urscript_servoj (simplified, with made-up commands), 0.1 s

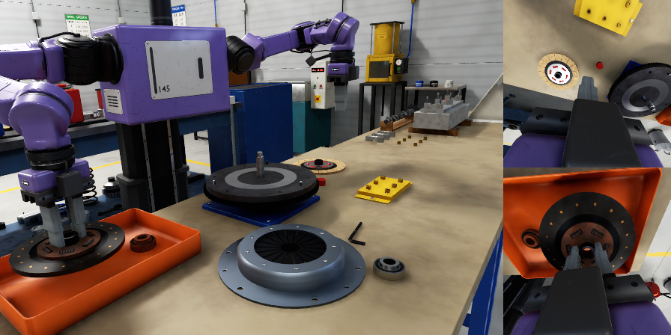R joints 73 94 92 120 -69 -91 39, 382 -414 91, 0 0 -100, 27 -96 0, 29. L joints 153 78 32 122 -45 -107 88, 408 343 223, -1 0 -100, 27 -96 0, 0. Torso joints 788. Base. Camera 1027 -559 361, -72 64 -28, 67 74 -5
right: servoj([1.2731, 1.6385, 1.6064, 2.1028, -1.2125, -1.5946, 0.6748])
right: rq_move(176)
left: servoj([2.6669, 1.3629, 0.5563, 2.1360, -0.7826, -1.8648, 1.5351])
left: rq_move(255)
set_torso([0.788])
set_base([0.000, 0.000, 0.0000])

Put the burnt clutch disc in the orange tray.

right: servoj([1.2673, 1.6431, 1.5973, 2.1095, -1.2285, -1.5774, 0.6721])
right: rq_move(255)
left: servoj([2.6696, 1.3687, 0.5549, 2.1380, -0.7837, -1.8688, 1.5362])
set_base([0.000, 0.000, 0.0002])
